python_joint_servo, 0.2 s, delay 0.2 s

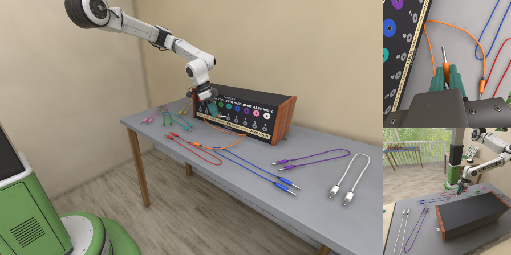R joints -12 78 113 105 -55 -52 -42, 656 -339 973, 17 -38 -91, -90 -43 1, 12. Torso joints 600. Base. Camera 4 -770 1289, 67 60 -45, 66 -75 -3
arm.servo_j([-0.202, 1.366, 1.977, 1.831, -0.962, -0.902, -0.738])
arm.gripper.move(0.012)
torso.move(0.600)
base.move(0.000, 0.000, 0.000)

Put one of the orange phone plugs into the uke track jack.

arm.servo_j([-0.143, 1.213, 1.869, 1.755, -0.741, -1.225, -1.320])
arm.gripper.move(0.000)
base.move(0.000, 0.000, -0.001)
